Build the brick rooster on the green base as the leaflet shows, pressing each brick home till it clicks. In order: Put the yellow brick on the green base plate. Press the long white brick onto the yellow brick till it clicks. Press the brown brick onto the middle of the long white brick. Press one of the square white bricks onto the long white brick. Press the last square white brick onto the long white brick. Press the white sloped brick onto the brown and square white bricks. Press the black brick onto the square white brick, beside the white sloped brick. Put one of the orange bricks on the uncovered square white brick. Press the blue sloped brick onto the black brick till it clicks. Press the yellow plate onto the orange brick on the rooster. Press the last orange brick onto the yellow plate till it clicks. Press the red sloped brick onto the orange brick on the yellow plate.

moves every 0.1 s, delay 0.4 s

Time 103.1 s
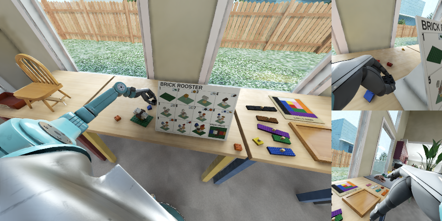C546 R648568269541571558587450500096t515488623i521606624m504606625e579606209 L478619386567570475465500406014t515474624i516433625m506456563e408585310 E536546

hold
hold
L488497497500501500500
L474494493500502500500
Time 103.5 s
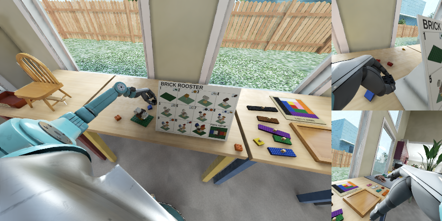C546 R648568269541571558587450500096t515488623i521606624m504606625e579606208 L479620385567570474465500406014t515474624i516433625m506456563e408585309 E536546

L462494490500504500500
L456496488500505500500
L455498488500505500500
L457500489499505500500
L464502491499504500500
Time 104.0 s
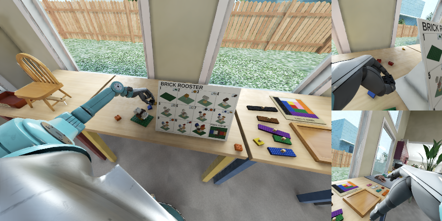C546 R648568269541571558587450501096t515488623i521606624m504606625e579606208 L469618383566570472462500408014t515474624i516433625m506456563e403583306 E536546

L473505493500503500500
L485509496
L495512498
L499510500
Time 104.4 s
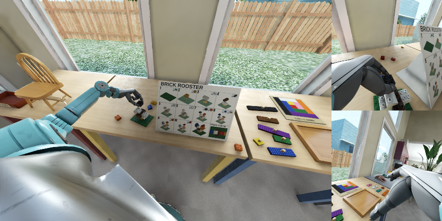C546 R648568269541571558587450501096t515488623i521606624m504606625e579606208 L451618378564570468456499410014t515474624i516433625m506456563e397580302 E536546

L500508500
hold
L500502500
hold
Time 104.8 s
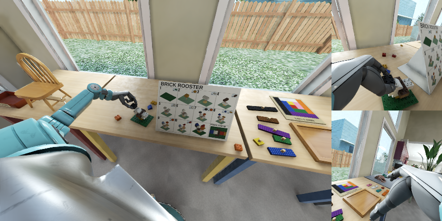C546 R648568269541571558587450501096t515488623i521606624m504606625e579606208 L447621377564570467455500411014t515474624i516433625m506456563e397582301 E536546

hold
hold
L501501499
L501502499501500501500
L501503499
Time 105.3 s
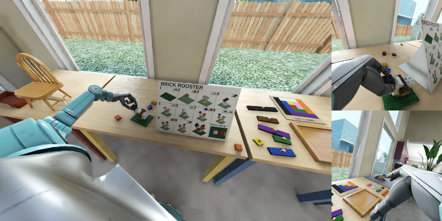C546 R648568269541571558587450501096t515488623i521606624m504606625e579606208 L447623377564570467455500411014t515474624i516433625m506456563e398582301 E536546

L500504500
L500504500
L500503500
L500502500
L500502500
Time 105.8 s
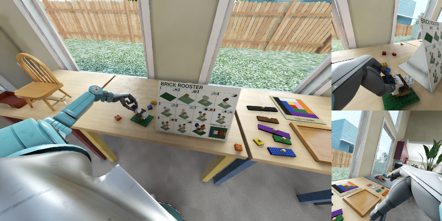C546 R648568269541571558587450501096t515488623i521606624m504606625e579606208 L447624377563571468455500411014t515474624i516433625m506456563e398583301 E536546

hold
L500502500
hold
hold
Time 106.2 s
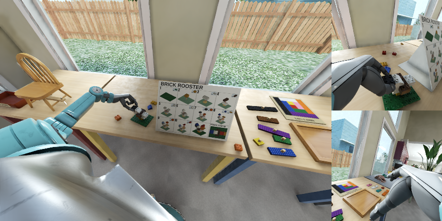C546 R648568269541571558587450500096t515488623i521606624m504606625e579606208 L447625377563571468455500411014t516474624i516433625m506456563e398583301 E536546

hold
L501503499
hold
L501504499500500500500
hold
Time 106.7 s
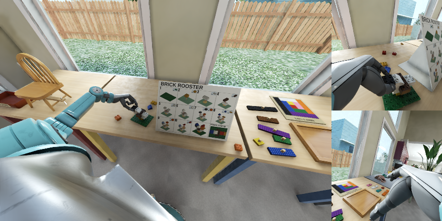C546 R648568269541571558587450501096t515488623i521606624m504606625e579606208 L447625377563570468455500411014t516474624i516433625m506456563e398583301 E536546

L501504499
hold
hold
hold
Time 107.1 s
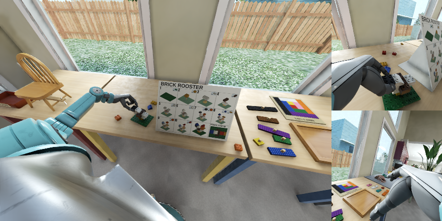C546 R648568269541571558587450501096t515488623i521606624m504606625e579606208 L447626377563570468455500411014t516474624i516433625m506456563e399583301 E536546

hold
L501504499
hold
L501504499
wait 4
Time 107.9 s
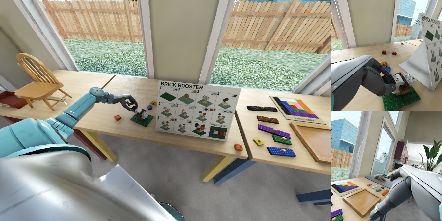C546 R648568269541571558587450500096t515488623i521606624m504606625e579606208 L447626377564570468455501411014t516474624i516433625m506456563e399584301 E536546

L500502499t500491498i501509498
L500500500t501500500i500501500
L501499500t500501500i500499500
L501497500t500502500i500499500
L500494500t500502500i500498500
L500491500t500502500i500498500
L500489500t500505500i500494500m500501504
L500490500m500501507
L500493500m500501507
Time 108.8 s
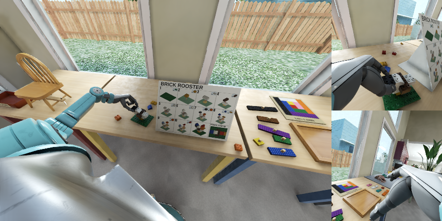C546 R648568269541571558587450501096t515488623i521606624m504606625e579606208 L447625376563570468455500411018t516477624i516431626m506456563e398583301 E536546

Lm500500506
Lm500499505
hold
hold
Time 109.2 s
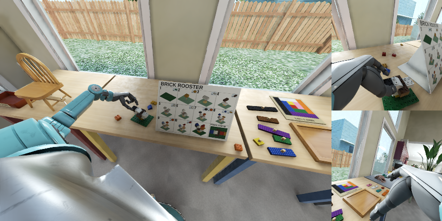C546 R648568269541571558587450500096t515488623i521606624m504606625e579606208 L448621376563571468455500411024t516481624i516426626m506457568e397582301 E536546

Lm500500501
L503497497t500502500i500498500
L507492491
L515491480
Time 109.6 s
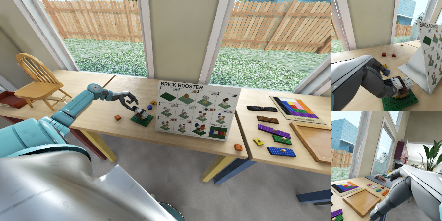C546 R648568269541571558587450501096t515488623i521606624m504606625e579606208 L447621376563570468455500411026t516482624i516425626m506456574e397582301 E536546

L524494469501499501500e484499474
L530498460501498501500
L533500456500498501500
L534501456500498501500
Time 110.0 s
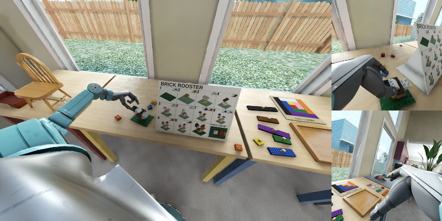C546 R648568269541571558587450501096t515488623i521606624m504606625e579606208 L451618372563571468455500411028t516483624i516423626m506456574e394581297 E536546

L534501457501498501500
L534502457501498501500
L534502456500499502500
L534502456500499502500
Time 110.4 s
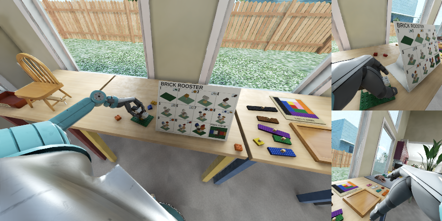C546 R648568269541571558587450501096t515488623i521606624m504606625e579606208 L464618355562573471458500409028t515483624i516423626m506456574e388582284 E536546

L535502457501498502500
L537502460501497502500e520530478
L541502465501497502500e530536480
L545503471501498502500e539538486
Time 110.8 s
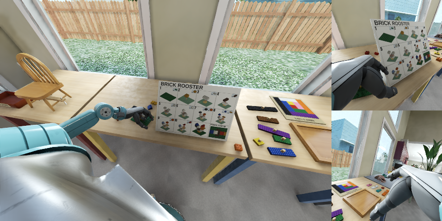C546 R648568269541571558587450501096t515488623i521606624m504606625e579606208 L480619334561575474460500408028t516483624i516423626m506456574e387583276 E536546

L548504477501498502500
L551505485500497502500
L553506492501497502500
L554506497501498503500
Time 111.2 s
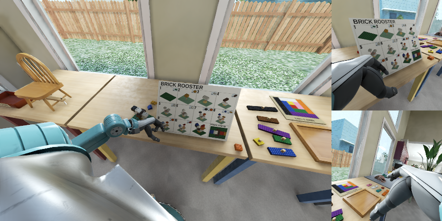C546 R648568269541571558587450500096t515488623i521606624m504606625e579606208 L496620321560577477464500407028t516483624i516423626m506456574e399598268 E536546

L554506499501498503500
L554506501501498502500e549511518
L554506501501498502500e540504531
L554506501501497502500e538499537
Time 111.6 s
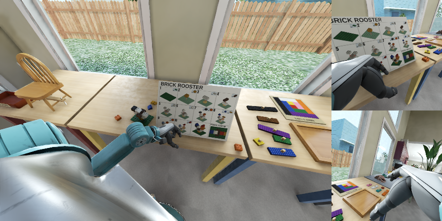C546 R648568269541571557587450500096t515488623i521606624m504606625e579606208 L518623316558579480468500405028t516483624i516423626m506456574e424611267 E536546

L554506501500497502500e540494536
L554506501500498502500e542490535
L554506502501498502500e543486533
L554506502501498501500e545483529
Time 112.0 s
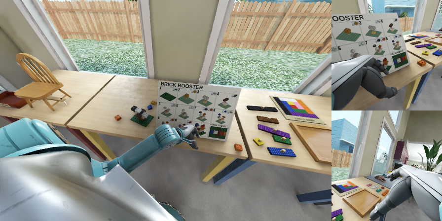C546 R648568269541571557587450500096t515488623i521606624m504606625e579606208 L542625316556581483471500404028t516483624i516423626m506456574e443614278 E536546

L554506502500498501500e548483515
L553507501500498502500e551483504
L554507500500498502500e551477506
L549508500e546471510
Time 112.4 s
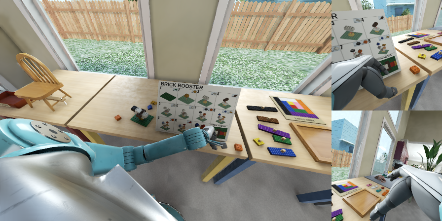C546 R648568269541571557587450500096t515488623i521606624m504606625e579606208 L568628318554583486475501403028t516483624i516423626m506456574e462608292 E536546

L541509501500499500500e538471509
L530509501500499500500e530475506
L521510501499499500500e522481503
L512510501e514487501
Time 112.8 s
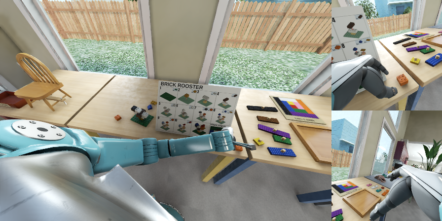C546 R648568269541571557587450500096t515488623i521606624m504606625e579606208 L590631318552585488477501403028t516483624i516423626m506456574e483598295 E536546

L505510499e507493501
L501507499e503497502
Le501498503
L500501501
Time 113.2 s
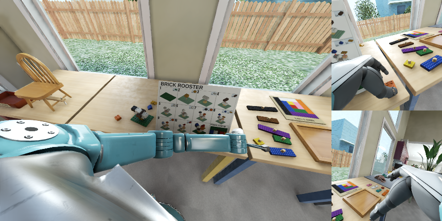C546 R648568269541571558587450500096t515488623i521606624m504606625e579606208 L598635318552585488478500402028t516483624i516423626m506456574e494590297 E536546

Le501497504
hold
hold
hold
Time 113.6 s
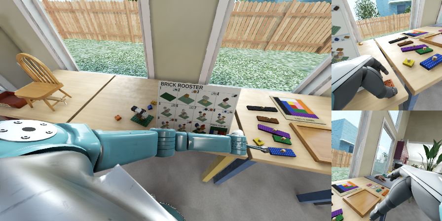C546 R648568269541571558587450501096t515488623i521606624m504606625e579606208 L598637318552585488478500402028t516483624i516423626m506456574e494588298 E536546

L498501499e499499504
L496503499t500497500i500503500e497499506
L497508500t500495500i500505500e499498505
L499513499e502496502
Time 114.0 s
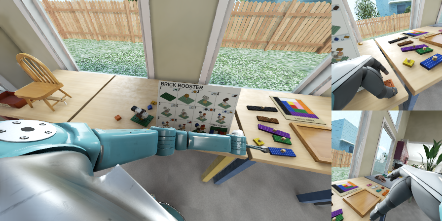C546 R648568269541571558587450501096t515488623i521606624m504606625e579606208 L598637318552585488478500402028t516483624i516423626m506456574e494588299 E536546

L500511500t500496500i500505500e503496501
L500505500t499496500i499505500e502496502
L500502500i499505500e502497503
Lt500496500i500506500e501497503
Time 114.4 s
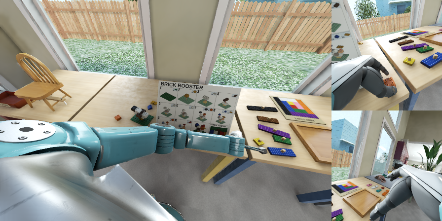C546 R648568269541571558587450501096t515488623i521606624m504606625e579606208 L597640318552585488478500402023t516480624i516427626m506456574e494587300 E536546

Lt500496500i500506500
L500499500t500497499i500504499e501496503
L500495500t501490498i502511497m500500498
L499489500t502483495i503517494m500500497
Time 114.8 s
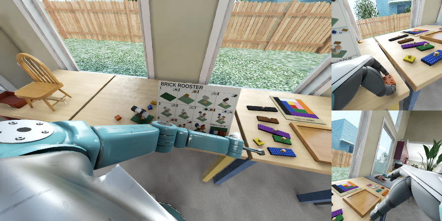C546 R648568269541571558587450501096t515488623i521606624m504606625e579606208 L597641318552585488478500402017t515476624i515432626m506456574e495585301 E536546

L496482501t502481495i503518494m500500497
L492478501500501501500t501481495m500500497
L479478502500502501500m500500497
L465482503500502500500m500500497e464502529
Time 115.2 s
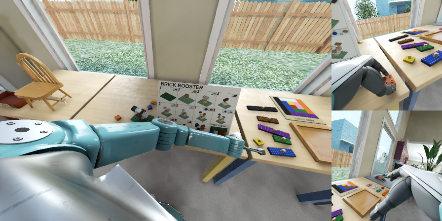C546 R648568269541571558587450501096t515488623i521606624m504606625e579606208 L597639318552585488478500402015t515476624i516434625m506456573e494584303 E536546

L455490504500502500500t502481495m500500497e456504529
L453496504500503500500e454504524
L454501503m500500497e454504519
L457503503499502500500
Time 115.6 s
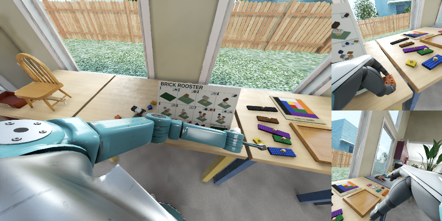C546 R648568269541571558587450501096t515488623i521606624m504606625e579606208 L588630319551585488476500403015t515475624i516434625m507456569e485584312 E536546

L465507503m500500497
L476509502500501500500
L487507501500501500500
Lm500499498
